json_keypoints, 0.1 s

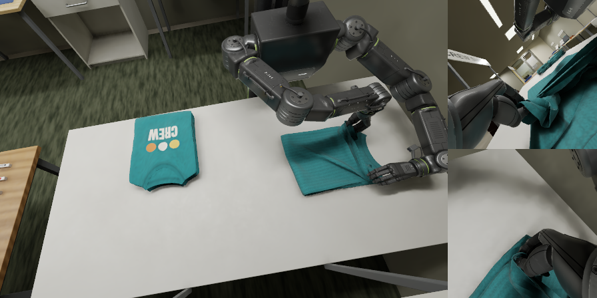R 319 220 48, 0 -47 -88, 0 88 -47, 0, tips 13 38 102, 17 50 105, 3 47 104, -11 43 102, -23 45 92. L 545 223 49, 0 -61 -79, 0 79 -61, 0, tips 16 -42 100, 17 -53 106, 4 -50 105, -10 -44 102, -23 -46 92. Base. Camera 718 -305 815, -45 -1 -89, 15 99 -8
{"right": {"points": [319.0, 276.4, 154.3, 319.0, 211.5, 52.8, 318.9, 229.2, 43.5], "thumb": [13.4, 38.3, 101.9], "index": [17.3, 50.3, 105.4], "middle": [2.6, 47.2, 104.3], "ring": [-10.7, 42.7, 102.5], "little": [-23.1, 44.9, 92.1]}, "left": {"points": [544.7, 296.3, 143.6, 544.7, 230.4, 42.8, 544.6, 214.7, 55.1], "thumb": [15.6, -41.6, 100.1], "index": [16.8, -53.5, 105.9], "middle": [3.5, -49.6, 105.1], "ring": [-10.4, -43.6, 102.5], "little": [-23.4, -45.8, 91.5]}, "base": [0.0, 0.0, 0.000]}

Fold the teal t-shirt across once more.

{"right": {"points": [319.6, 278.6, 154.2, 319.4, 217.4, 50.5, 319.3, 235.4, 41.8], "thumb": [18.6, 69.6, 80.1], "index": [16.5, 26.8, 94.1], "middle": [3.8, 37.4, 99.4], "ring": [-10.7, 42.6, 102.4], "little": [-22.9, 45.7, 92.1]}, "left": {"points": [544.4, 291.3, 145.8, 544.4, 230.8, 41.8, 544.5, 214.4, 53.2], "thumb": [18.4, -67.0, 82.3], "index": [16.7, -27.2, 94.0], "middle": [4.1, -38.0, 99.1], "ring": [-10.5, -43.5, 102.5], "little": [-23.3, -45.7, 91.5]}, "base": [0.0, -0.2, 0.000]}
